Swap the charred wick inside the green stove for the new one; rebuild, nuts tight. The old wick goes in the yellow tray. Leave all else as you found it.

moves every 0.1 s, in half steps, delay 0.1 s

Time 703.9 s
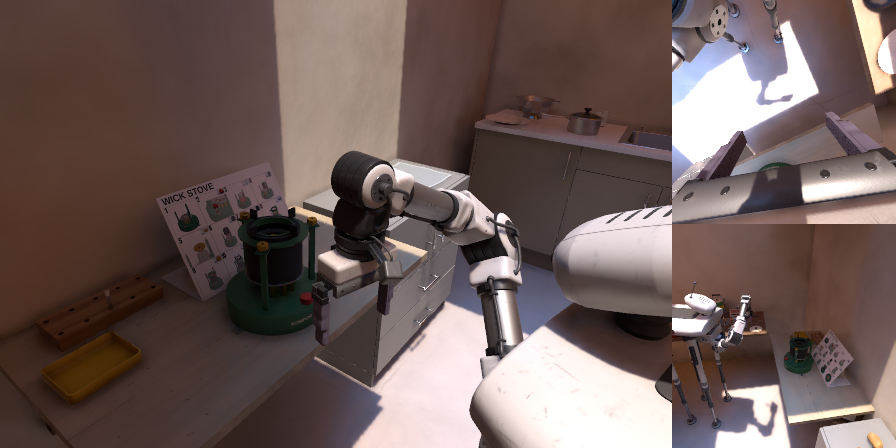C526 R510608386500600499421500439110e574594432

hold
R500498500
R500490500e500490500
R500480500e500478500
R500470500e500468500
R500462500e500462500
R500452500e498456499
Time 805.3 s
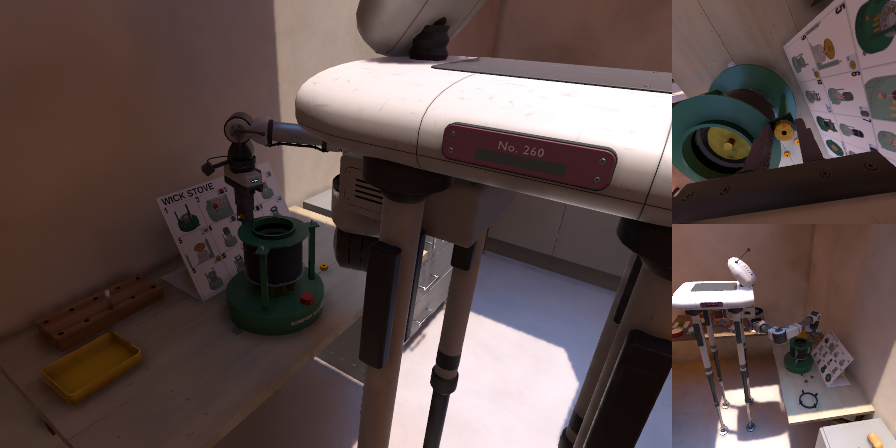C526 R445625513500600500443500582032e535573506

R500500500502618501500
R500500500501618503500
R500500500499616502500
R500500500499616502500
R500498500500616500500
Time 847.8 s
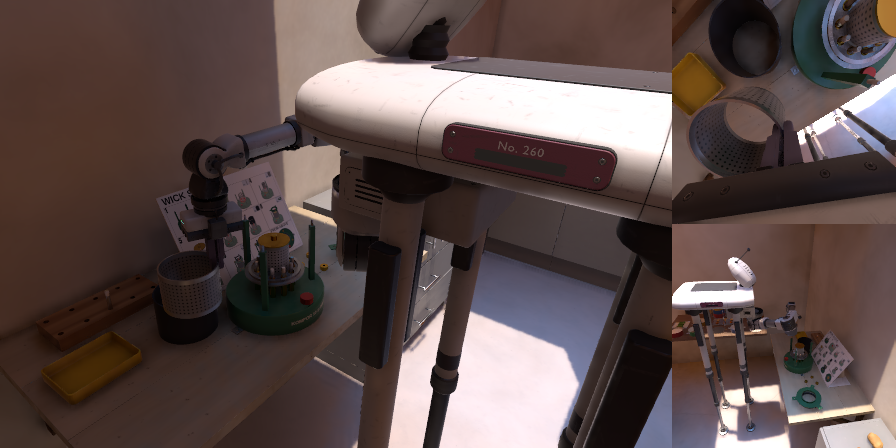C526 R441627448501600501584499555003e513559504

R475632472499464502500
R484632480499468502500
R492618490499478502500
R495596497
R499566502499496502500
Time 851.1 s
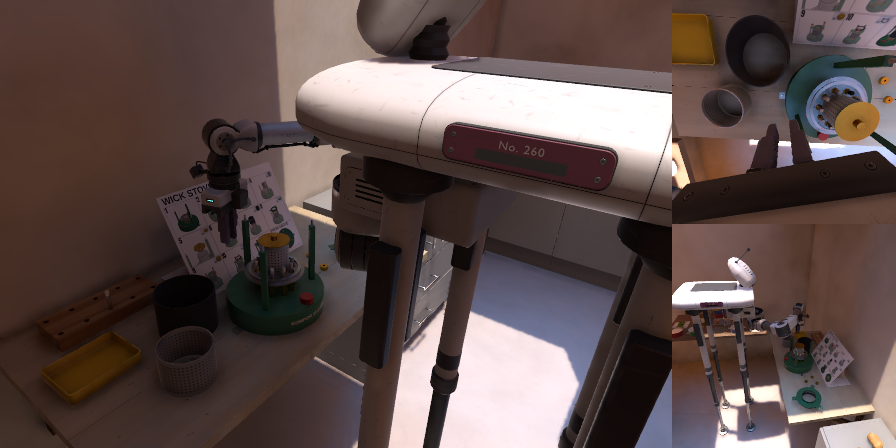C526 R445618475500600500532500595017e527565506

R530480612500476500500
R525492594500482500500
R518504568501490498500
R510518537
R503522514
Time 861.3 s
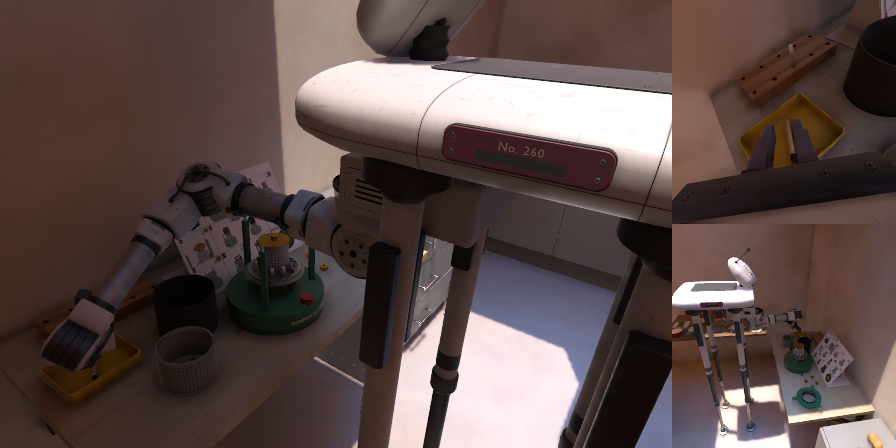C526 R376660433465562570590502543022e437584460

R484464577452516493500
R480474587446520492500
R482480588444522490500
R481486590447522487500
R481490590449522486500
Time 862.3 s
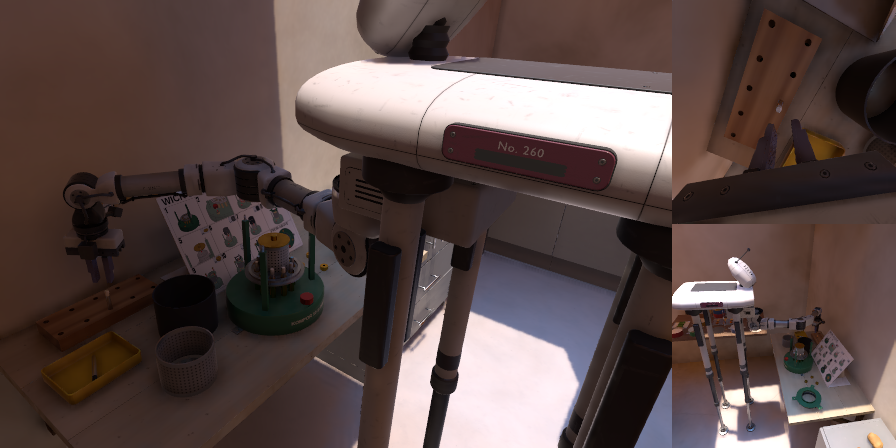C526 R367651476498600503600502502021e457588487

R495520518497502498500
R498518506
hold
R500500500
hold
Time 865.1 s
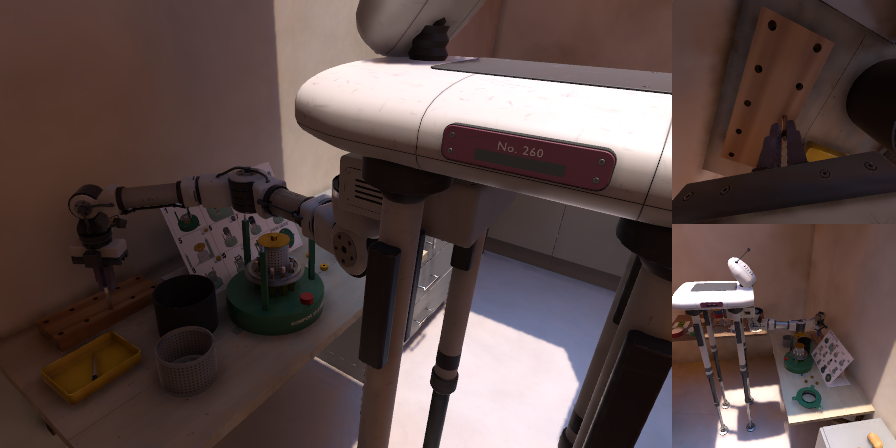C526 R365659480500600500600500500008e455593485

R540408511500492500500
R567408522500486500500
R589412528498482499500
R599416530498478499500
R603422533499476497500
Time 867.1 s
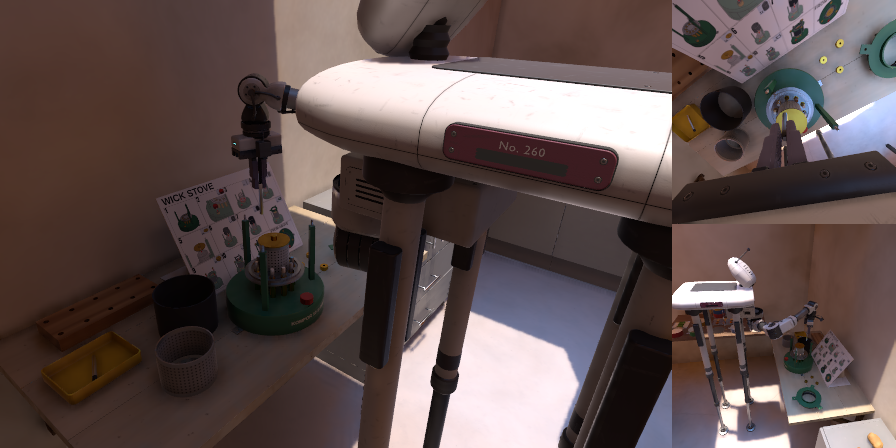C526 R456603509501600498582501558008e543564502

R502614501
R500606500
R500578500
R500550500
R500524500
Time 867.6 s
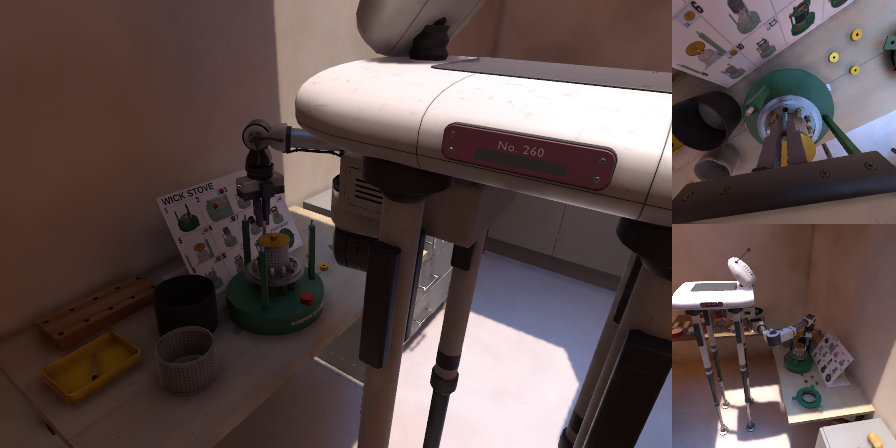C526 R457629509501600498582500557008e546576504

hold
hold
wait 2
R500502500
R503506499
R504510498
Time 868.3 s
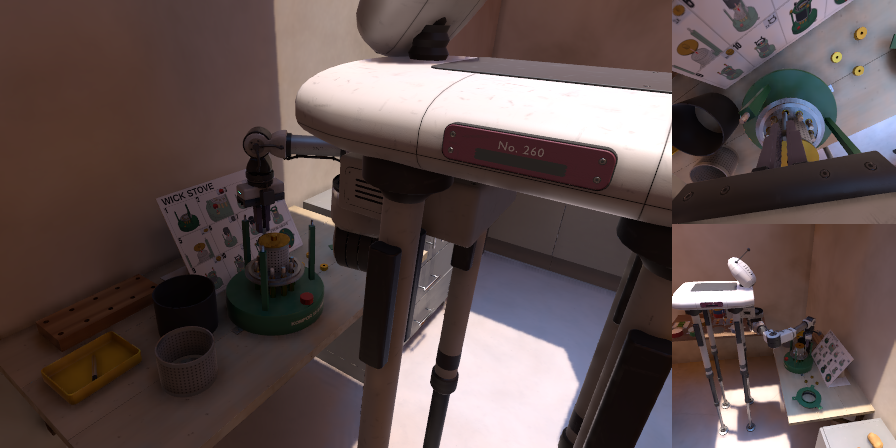C526 R457632509501600498582500557008e546577504

R503510495
R502510497
R501512498
R500512500
R500512500
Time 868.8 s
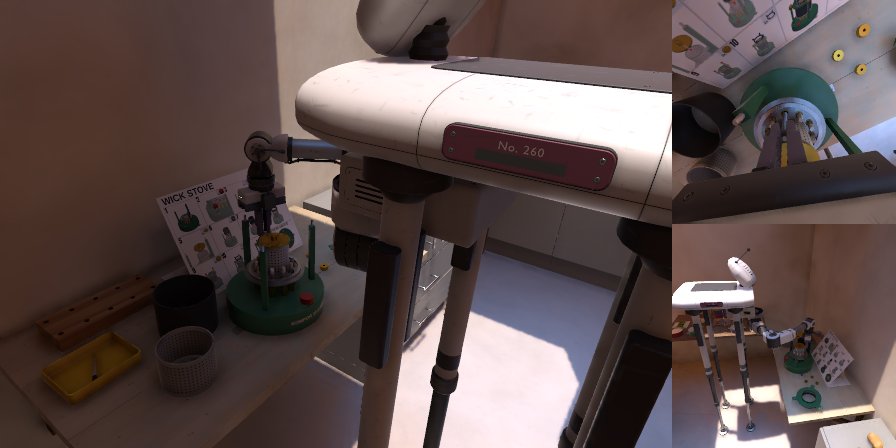C526 R458635508501600498582500557008e547579504

R500510500
hold
hold
hold
R500510500502500501500
R501522498503500502500
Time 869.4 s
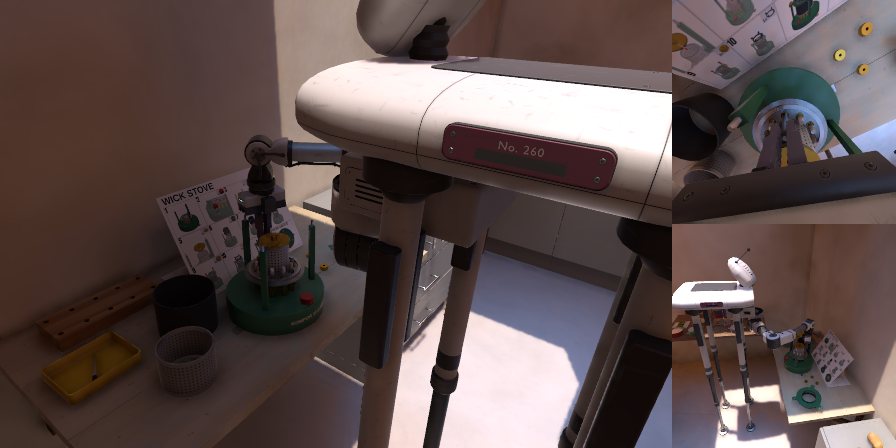C526 R458637508501600498582500557008e547580504

R501528498
R501530498502500501500
R500536500502500501500
R502538501
R500532500e497522501
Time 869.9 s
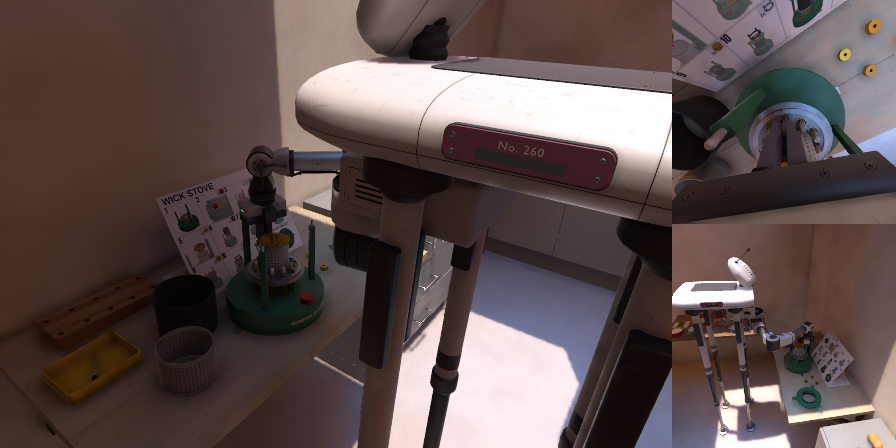C526 R458645508500600500582500557008e548583504

R500524500500500500508e499520502
R500512500
hold
hold
hold
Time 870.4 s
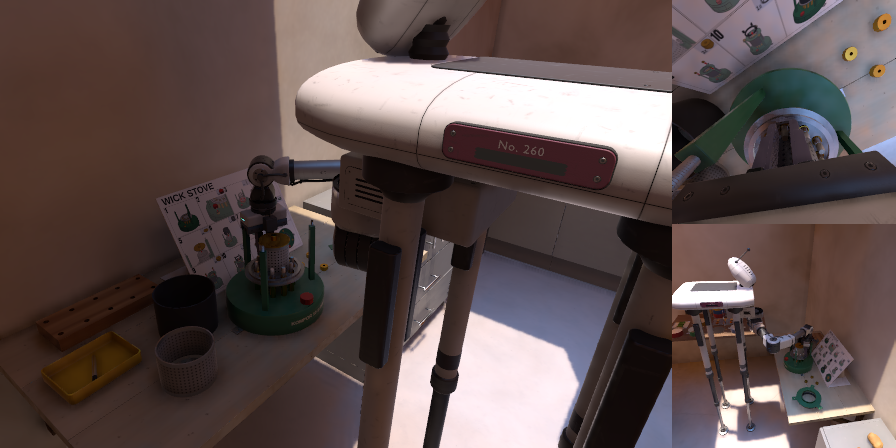C526 R458650508500600500582500557016e548587504

hold
hold
hold
R500482500
R499460502
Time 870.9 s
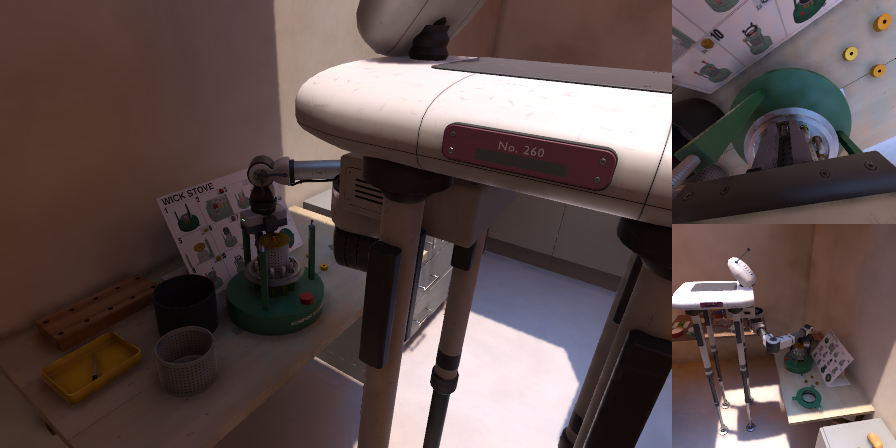C526 R458649508500600500582500557016e548587504

R498436503
R497418505
R495398504
R497388501500500500503
R496402488
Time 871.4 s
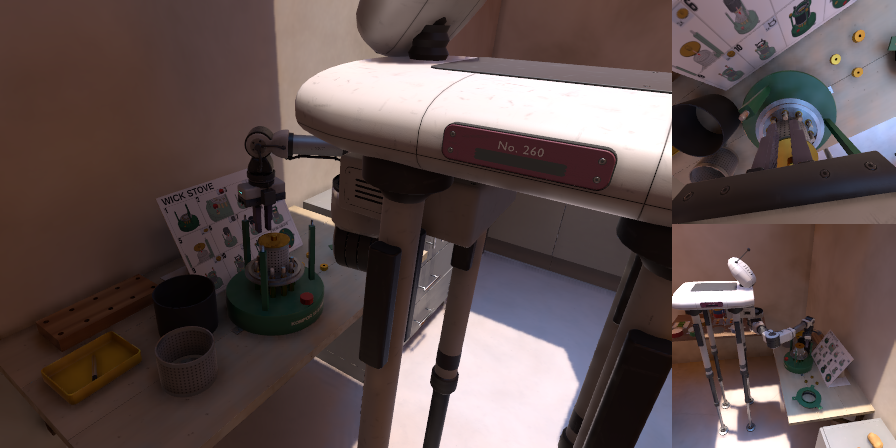C526 R457629509500600500582500557016e547577503

R491426473500498500500
R478456438498496499500
R469478404498492499500e462480507
R461500380500490500500e449488513
R459516371500488500500e438490515
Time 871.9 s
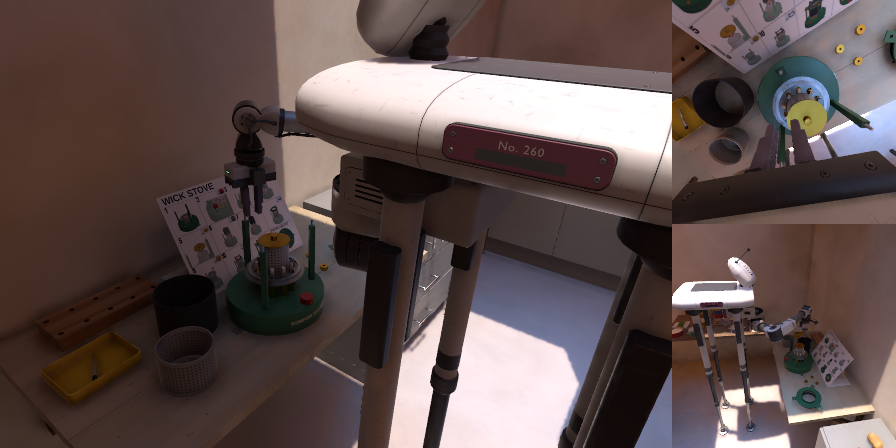C526 R452614494500600500579500561019e542567503

R459530371500488500500e426492515
R459542374500488500500e415496514
R459556379498488499500
R462568385497488501500
R467584396499488502500
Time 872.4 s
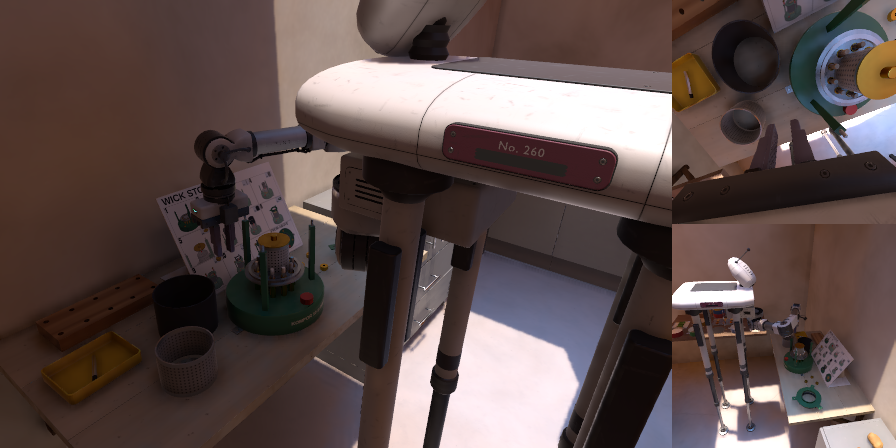C526 R442625461501600501572499569019e522566506

R470596410499488502500
R478606434500490500500e415546500
R485606457500494500500e438556503
R494584480499496502500
R497554493
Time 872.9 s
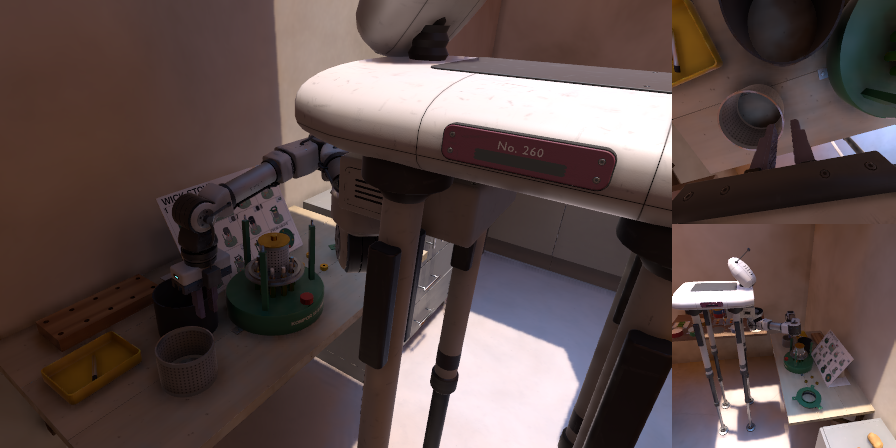C526 R436651442501600501566499575019e498575506

R500526500
hold
hold
hold
hold
R500522500
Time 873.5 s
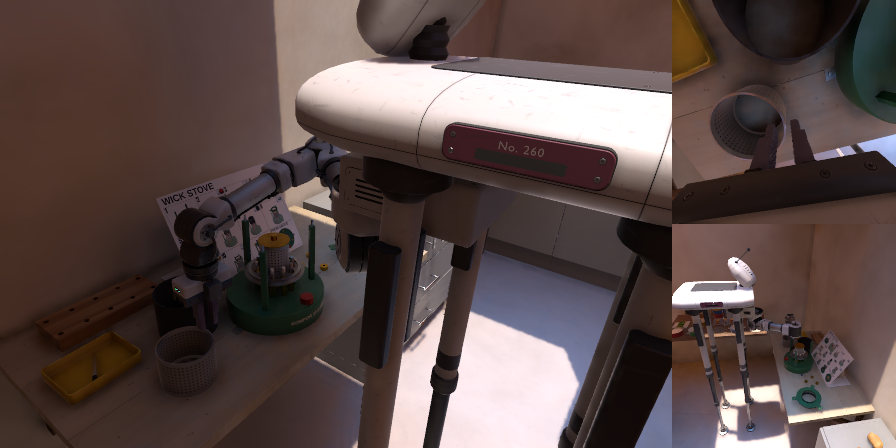C526 R436656442500600500566500575019e497579507

R501544498
R501550498
R500540500
R500522500
hold
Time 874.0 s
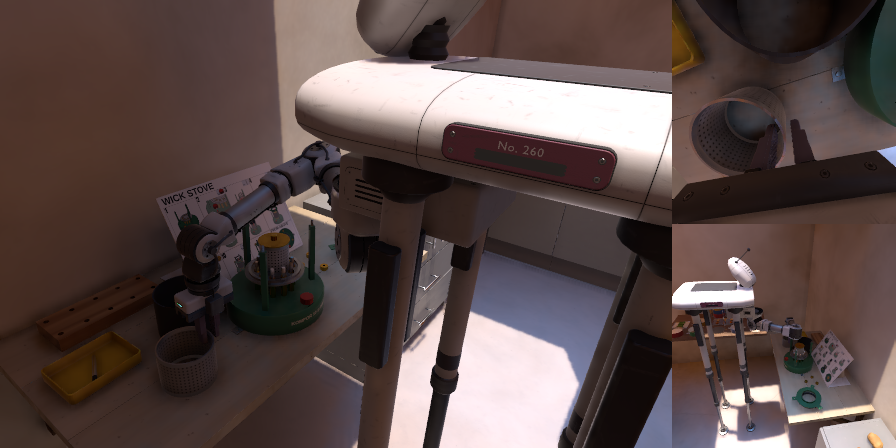C526 R436665442500600500566500575019e495583507

hold
R500500500500500500480
hold
hold
hold
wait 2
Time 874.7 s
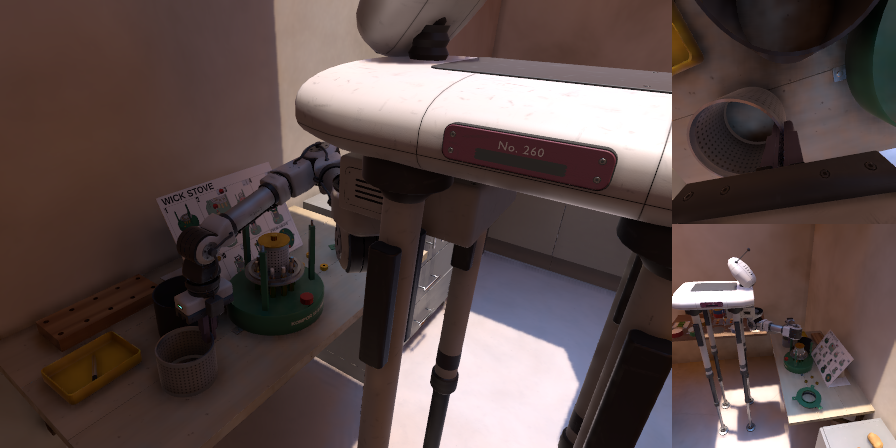C526 R436666442500600500566500575003e495584507

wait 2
R500480500
R500456500
R502426501500506500500
R506404506500512500500
R511384512500522500500
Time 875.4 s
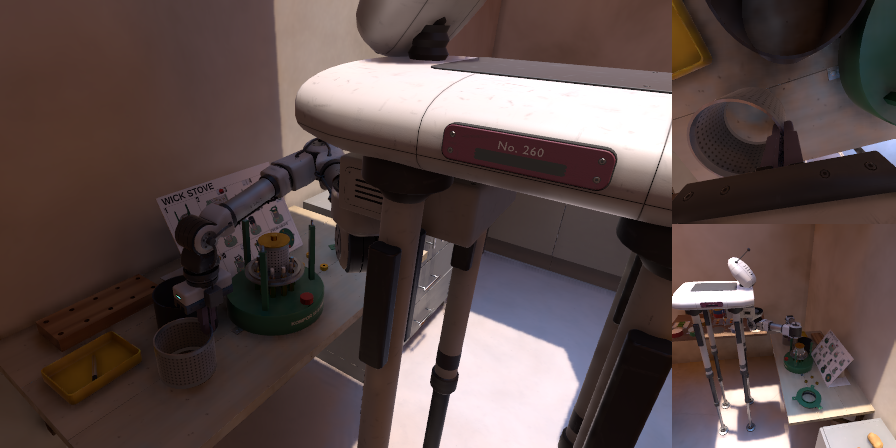C526 R436657442500600500567500574003e496579507

R517376518498530499500
R523376527498536499500
R530378538500536500500e573448494
R538384548500536500500
R547392556500538500500
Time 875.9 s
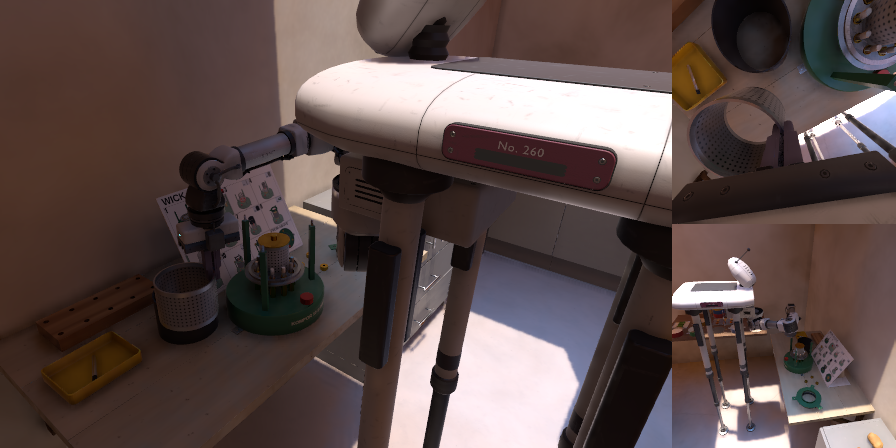C526 R441626448500600500584500554003e511563505

R555402566500538500500
R560410574500536500500
R566422583498536499500
R572434589499536497500e603502473
R579452596501538498500e602514470
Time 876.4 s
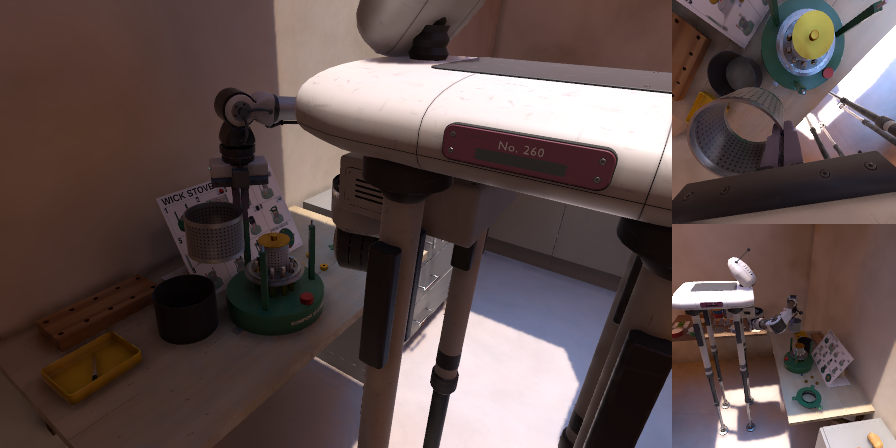C526 R455600466499600500597501524003e538556500

R581468599500536500500
R579494598500534500500
R572520591500530500500e585504452
R554550568501522498500e568506460
R535572542503512499500e543524480
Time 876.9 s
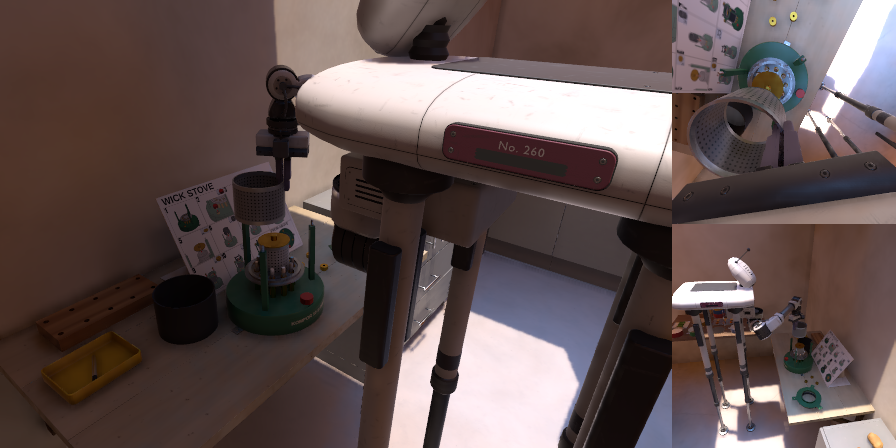C526 R475595490500600499600500494003e562559491

R514600519
R503618509500502500500
R499620502
R500606500
R501578498
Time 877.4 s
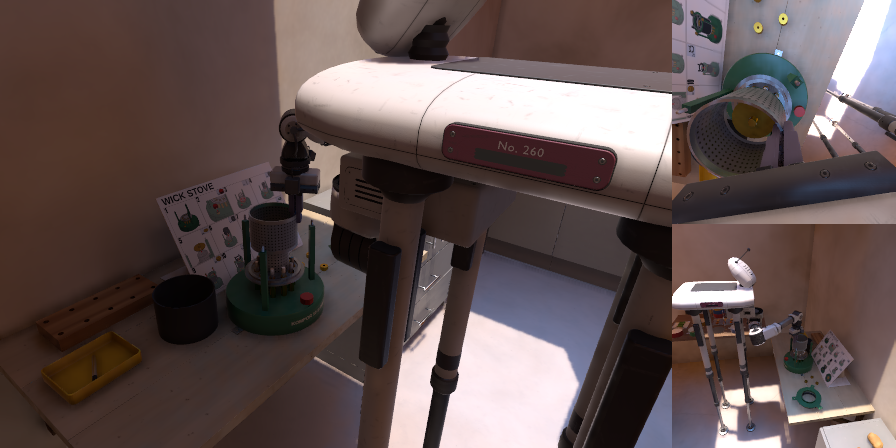C526 R480621496501600500599499487003e569570490

R500548500
R498522499
hold
R500500500
hold
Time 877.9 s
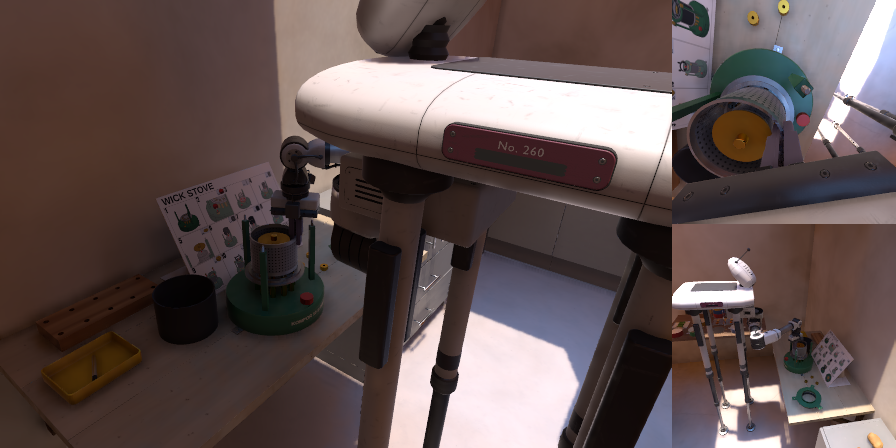C526 R480633495501600500599499488003e569575491

hold
R500500500
R500504500
R502508501
R502510501
R500512500
R500512500
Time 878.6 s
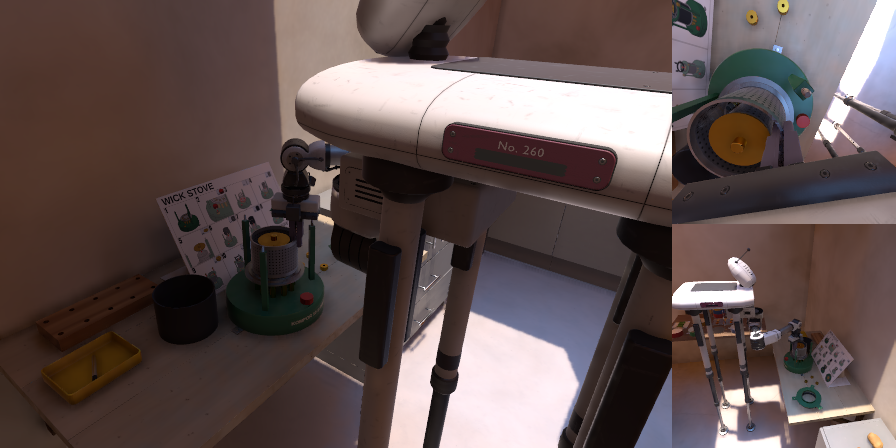C526 R480635495501600500599499488003e570576491

R500510500
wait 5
R500502500
hold
hold
R500504500500500500510
R500504500500500500508
hold
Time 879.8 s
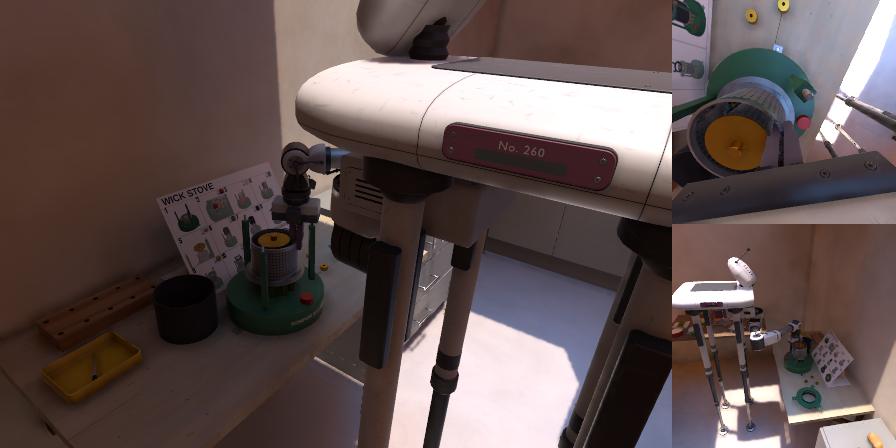C526 R480637495500600500599500488003e570577491

hold
hold
hold
R500488500
R500470500e500494500
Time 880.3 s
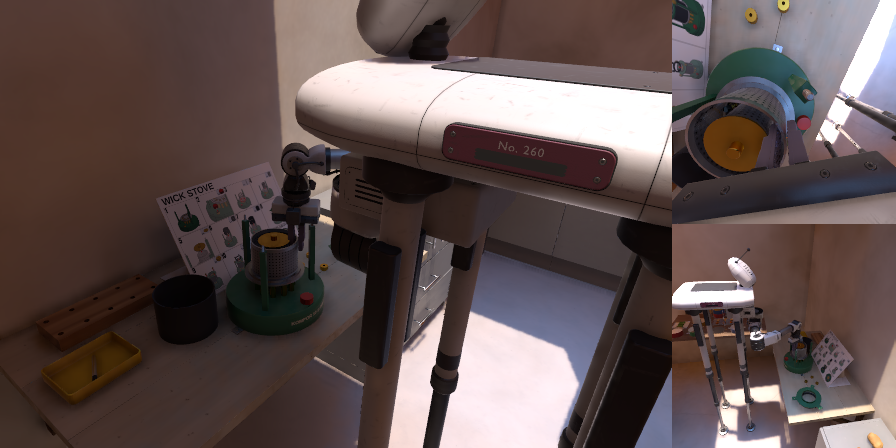C526 R480637495500600500599500488011e570577491

R493452500500498500509
R482440498500494500500
R454436497500478500500
R421440494500456500500
R393450493500440500500
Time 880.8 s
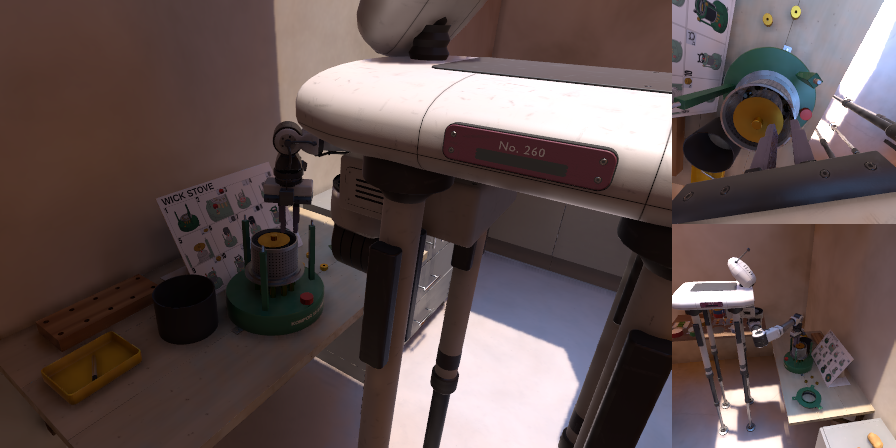C526 R473623495500600500600500499020e565572493

R378462491500432500500
R371480491500428500500
R371498491500428500500
R374520493500428500500
R379544492500426500500
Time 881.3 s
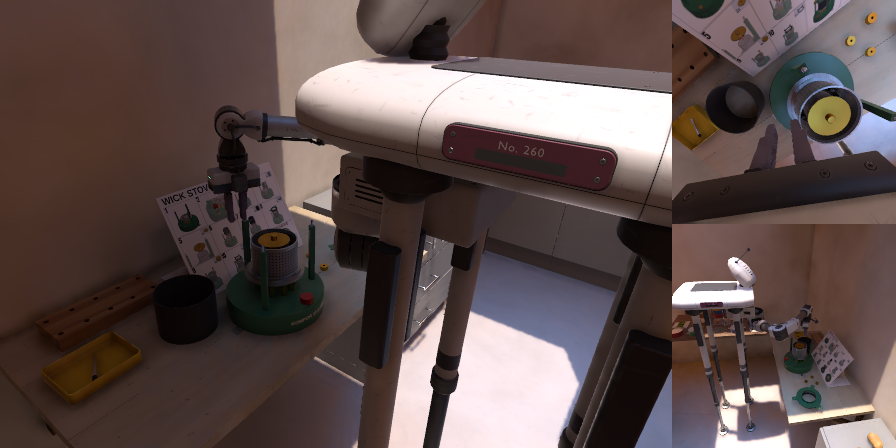C526 R441617493501600500582500558020e533569506

R394570494502426501500
R417596497501428503500
R442610498501436503500e446570506
R467612500500448500500
R483594501502466501500
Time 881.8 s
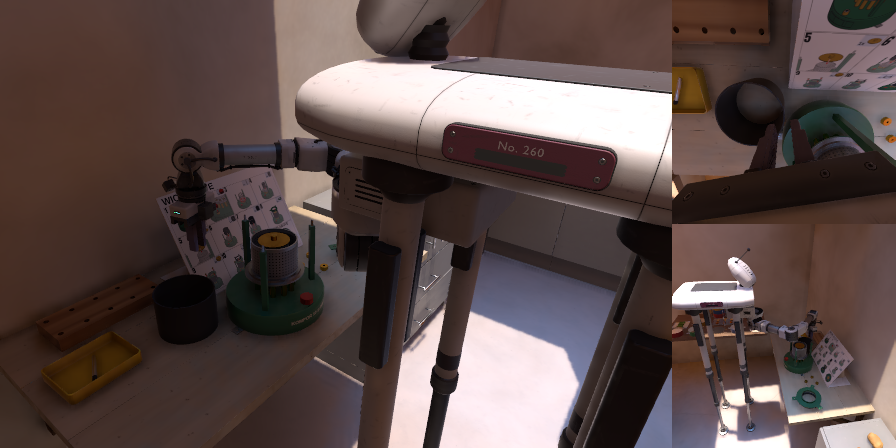C526 R419639491501600500532500595020e508581509

R496566502
R500538500501496503500
hold
R502504501500500500500
R502500501
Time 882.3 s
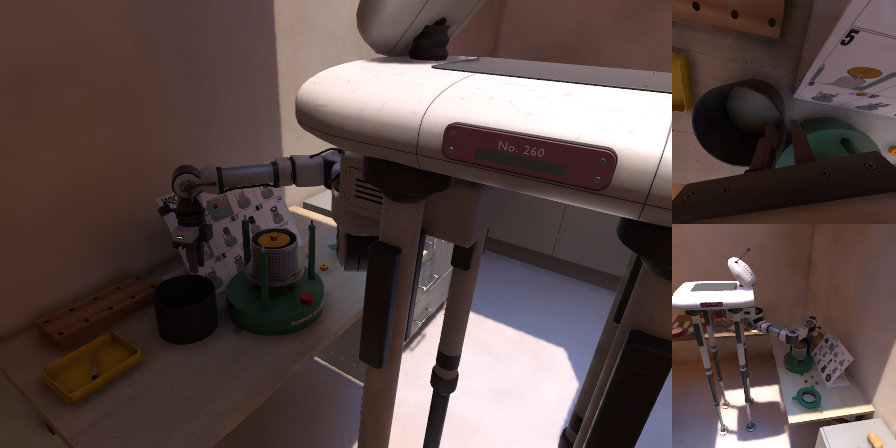C526 R418651491500600500521500598020e506589509

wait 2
R501520498
R501538498
R500542500
R500532500
R500520500
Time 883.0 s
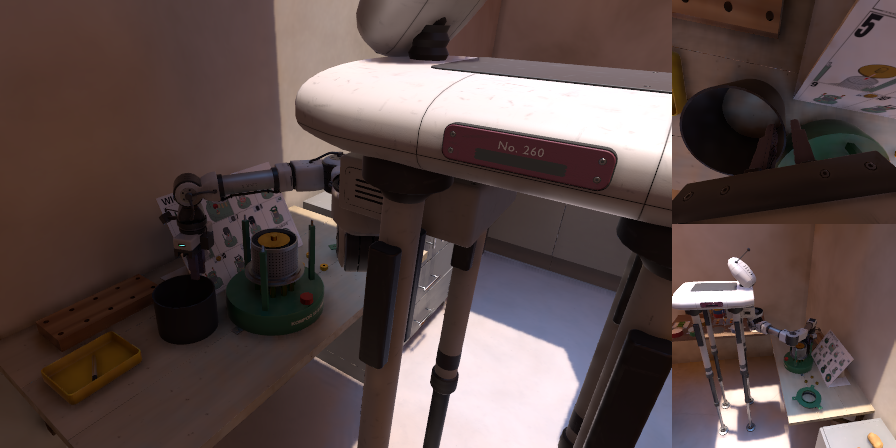C526 R418657491500600500522500598020e506592509

hold
R500500500
R500498500500500500480
hold
R500500500
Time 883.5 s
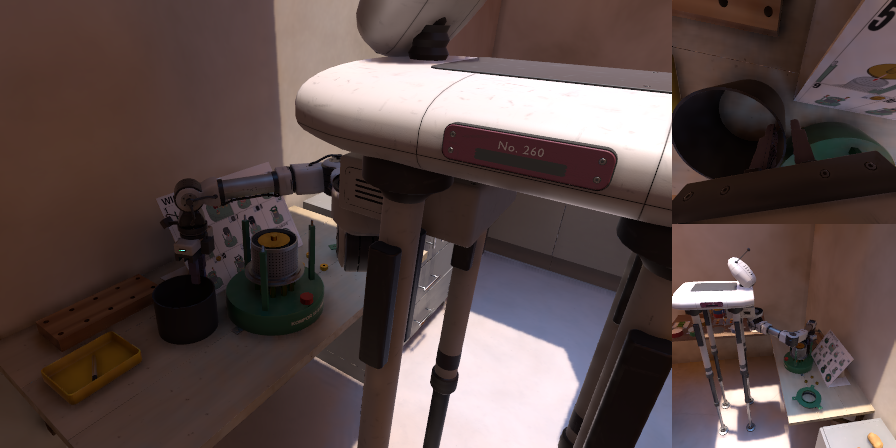C526 R418660491500600500522500598020e506593509

hold
hold
hold
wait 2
R500480500
R500456500500502500500
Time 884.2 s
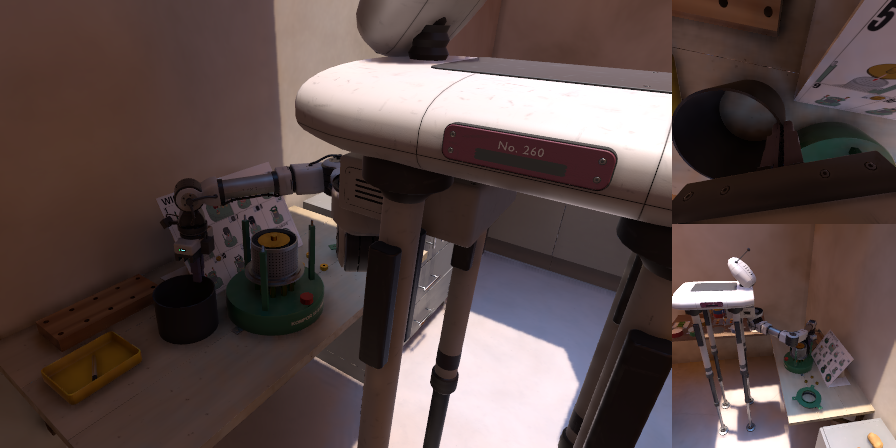C526 R418660491500600500522500598003e506593509

R501424498500508500500
R506402499500516500500
R512382500499532502500e513448499
R519374500497546501500
R528370501498552499500
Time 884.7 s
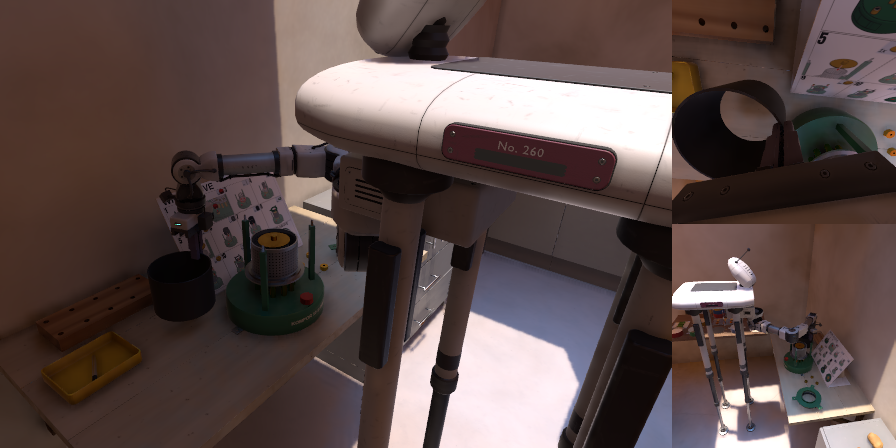C526 R419639491500600501534499594003e507582509

R537372502500554500500
R551378502500554500500
R563384502500554500500
R573392504498554499500
R585402505497554501500
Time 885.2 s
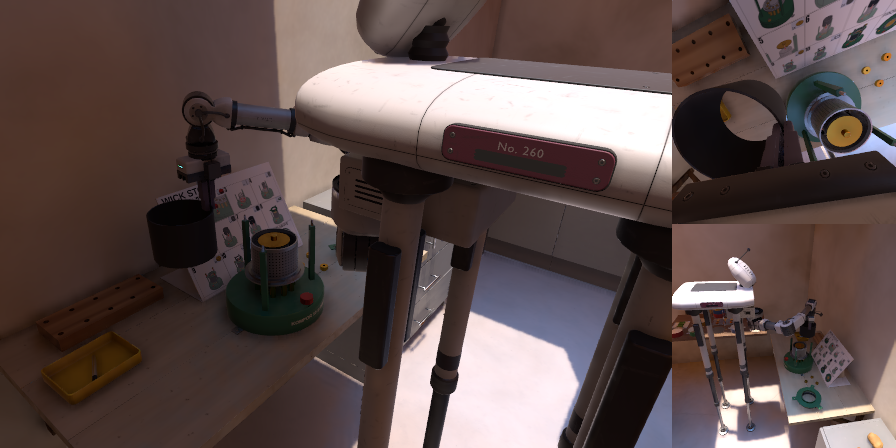C526 R430607492500600501574499567003e518564506

R601418505499554502500
R612432507500554500500e606470468
R621452508498554499500
R625474509498554499500
R625504509500552500500
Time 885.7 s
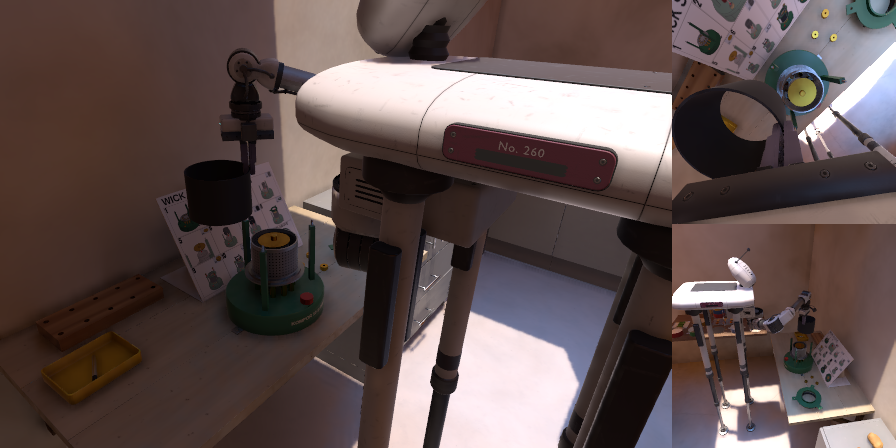C526 R457586493500600500597500524003e543554498

R618528509500546500500
R588556507497534501500
R554580504497520501500
R524606503500508500500
R508620503e522564507
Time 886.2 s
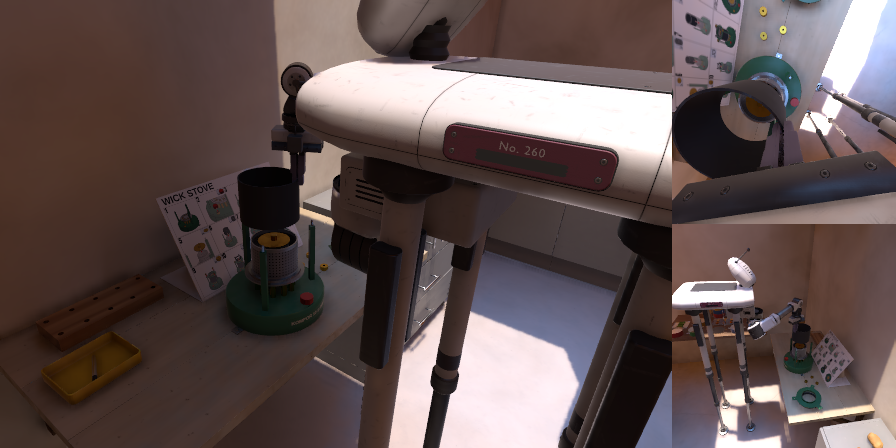C526 R482596495500600500599500488003e569560487

R502618501
R500606500
R500578500
R500550500
R500522500
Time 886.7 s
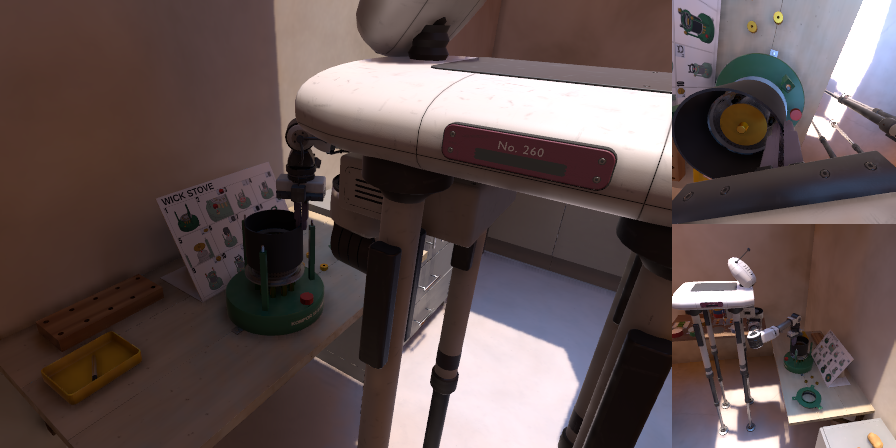C526 R483624495501600500599499488003e572574489

R500506500
hold
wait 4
R498502499
R498506499
R498510499
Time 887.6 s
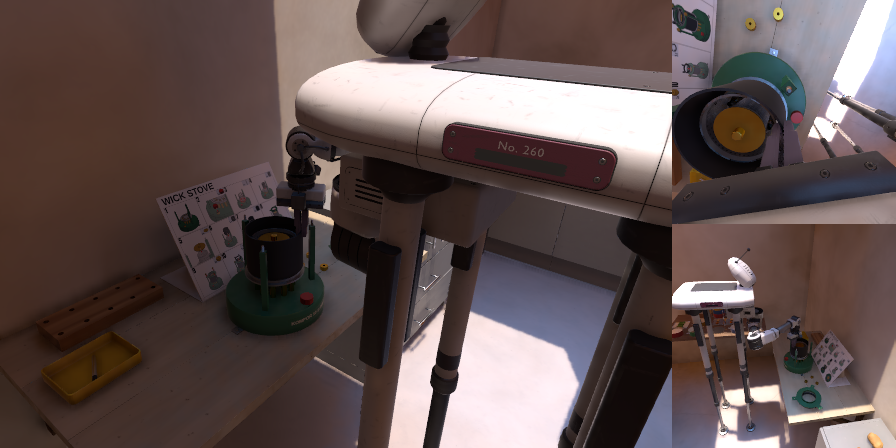C526 R483628495500600500599500488003e573575489

R498510499
R500510500
R500510500
hold
hold
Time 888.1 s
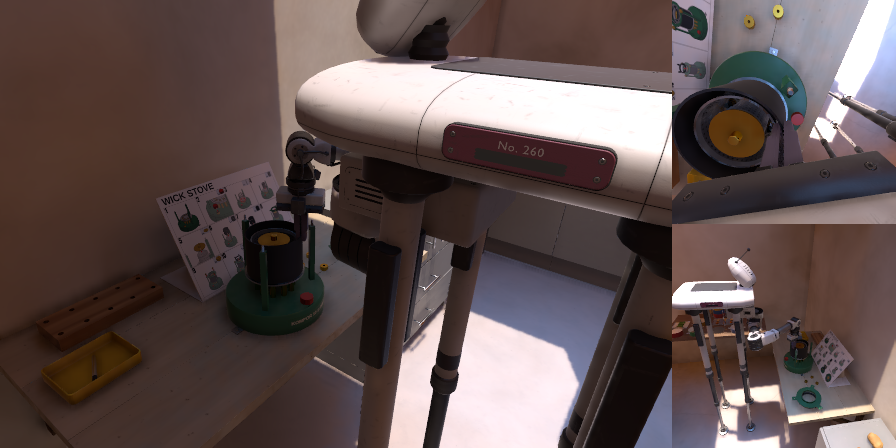C526 R483630495500600500599500488003e573577489

hold
R500500500500500500512
hold
hold
hold
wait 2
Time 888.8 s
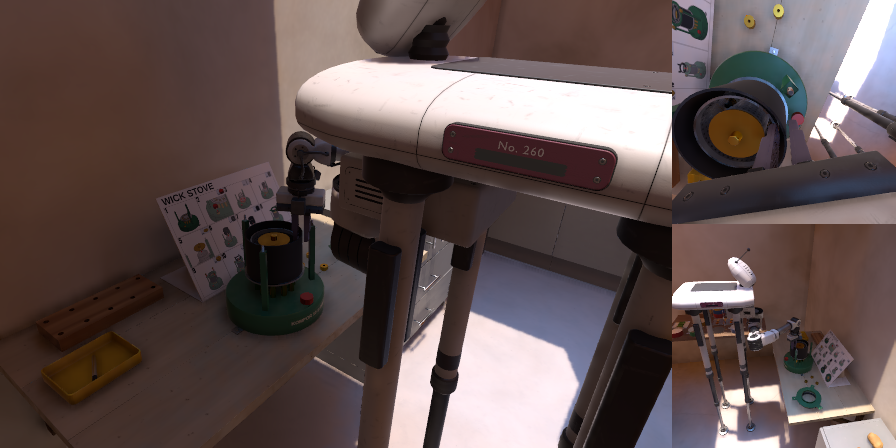C526 R483630495500600500599500488015e573577489

R500490500
R500470500
R504450505500502500540
R509434515500506500540
R523438538500514500540
R541462566500526500540e522494481
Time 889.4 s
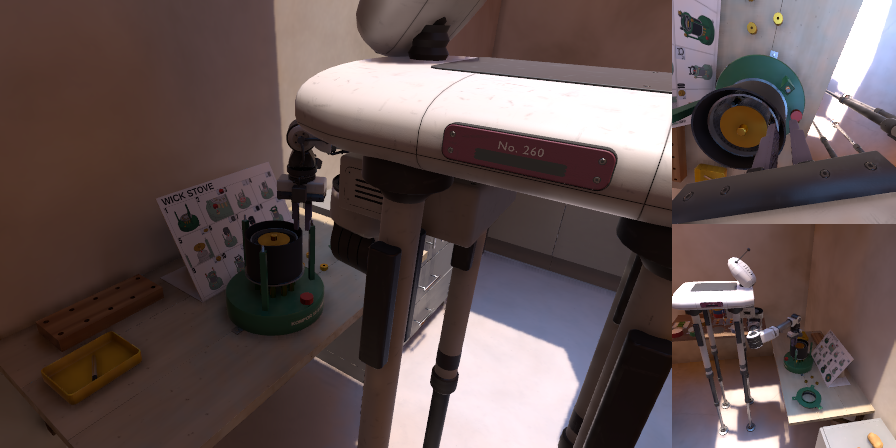C526 R484621496500600500599500486023e573572488

R556494591500534500530
R563522605500540500500
R565540610500544500500
R565554610500546500500
R566562609501546498500
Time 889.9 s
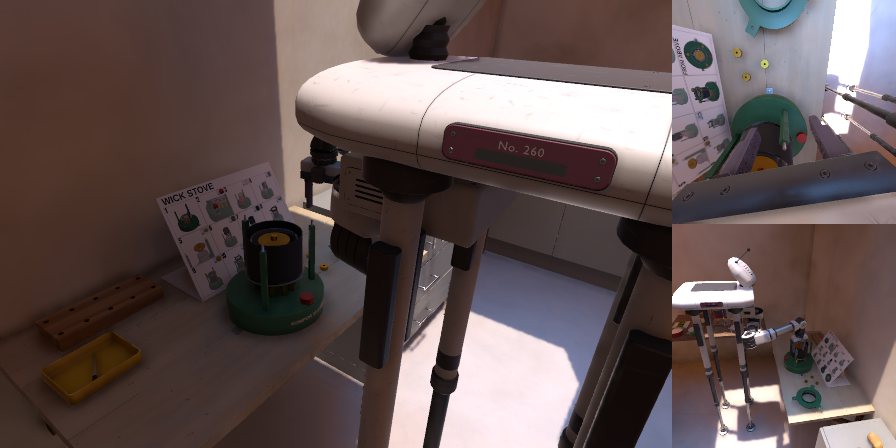C526 R497620519500600500590500456067e579574483

R564566608503546499500
R562570604503546499500
R560574603502546501500
R560576603502546501500e482542521
R560578600503546499500e477546525
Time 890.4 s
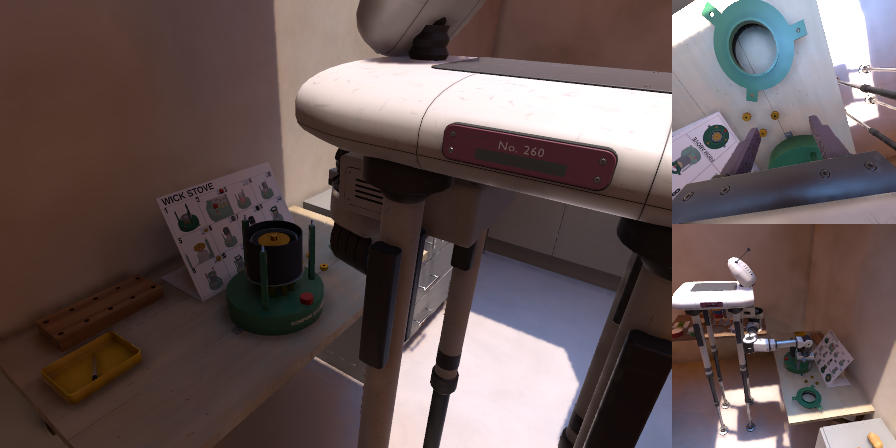C526 R514638547500600499564500424067e579582485

R556578595501542498500
R551574587501532498500
R540570568503522499500
R522554540
R507536519
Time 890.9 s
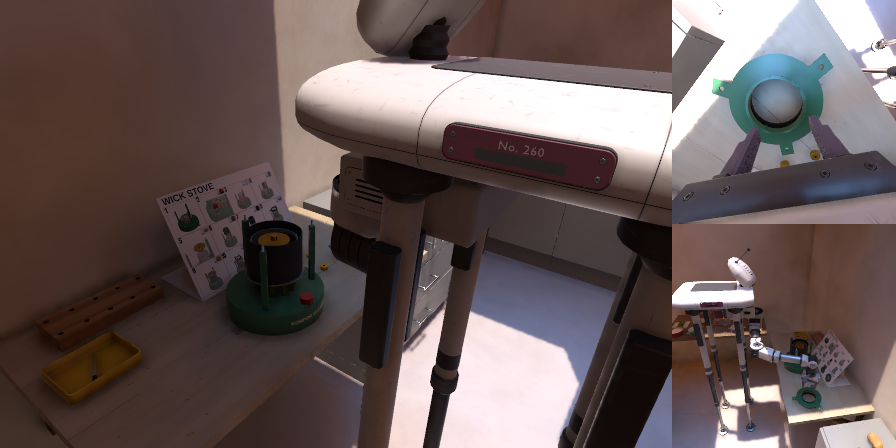C526 R528657570500600499536499407067e571592491

hold
R499504502
hold
hold
hold
R500516500
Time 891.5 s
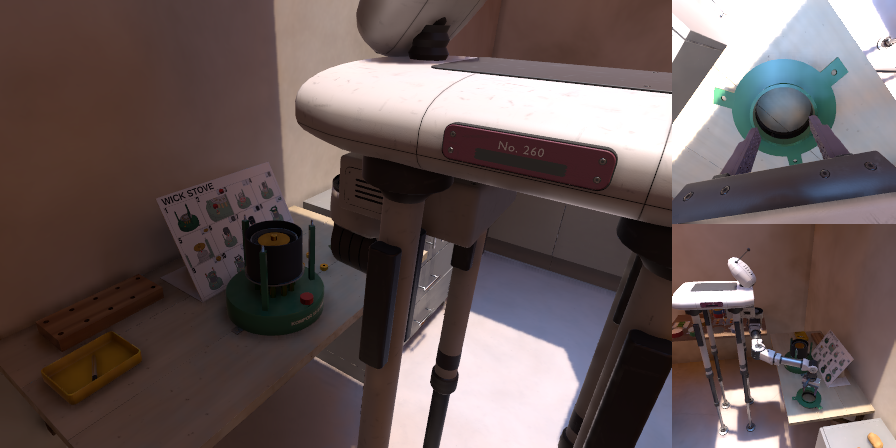C526 R529662572500600500536500407067e570594492

R500530500
R500542500
R499544502
R499536502
R500524500500500500515
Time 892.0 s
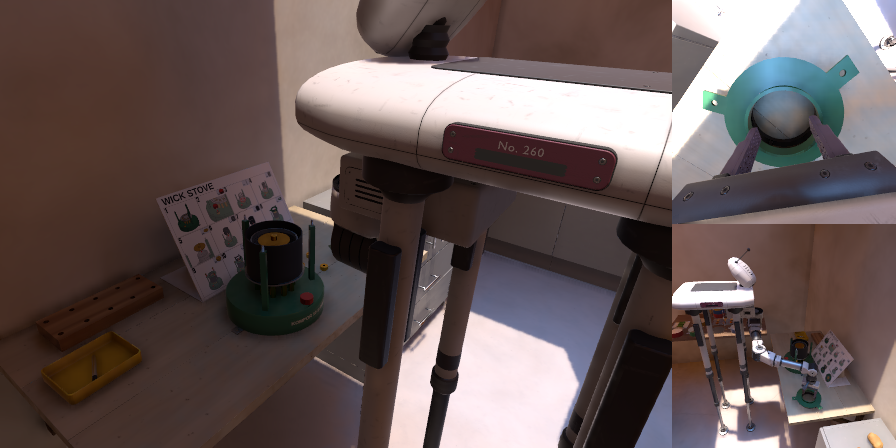C526 R528669572500600500536500407067e569598492

R500512500
R500506500
hold
hold
hold
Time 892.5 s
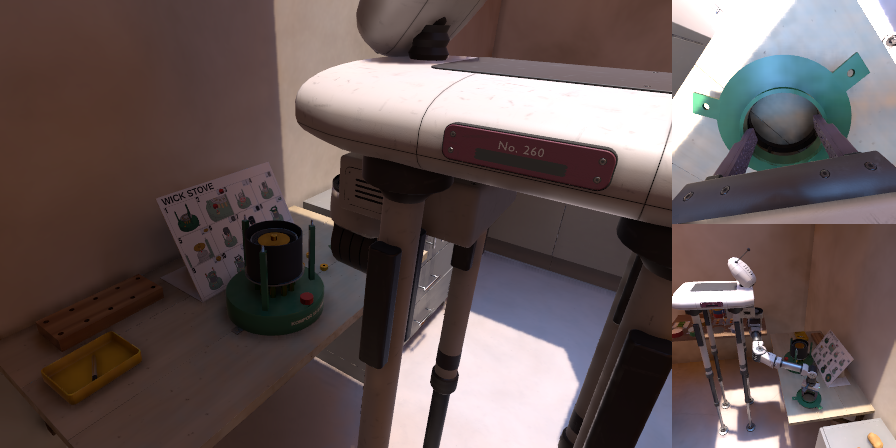C526 R528673572500600500536500407079e569600492

hold
R500482500
R500460500
R498426499500496500500
R497406493500490500500
R489386488500480500500
R482380479500472500500
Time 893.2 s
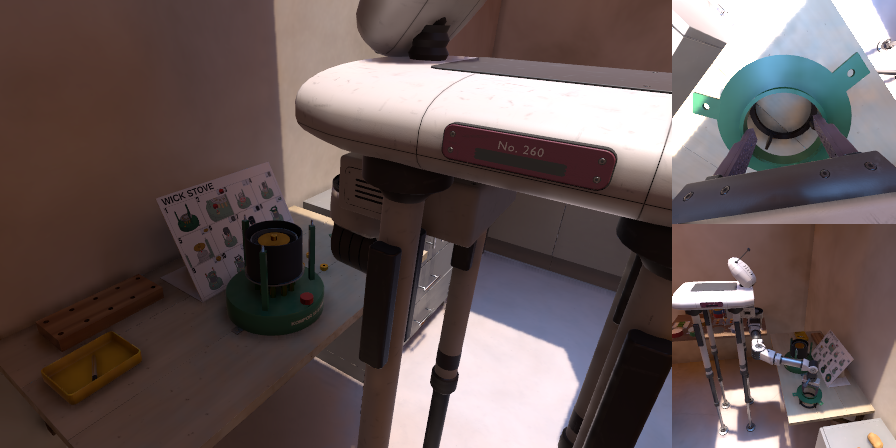C526 R528660572500600500539500408079e570593492

R471378467500468500500
R463386455500466500500
R451398443500466500500e506452490
R442410432498466499500e506462490
R432426421498464499500
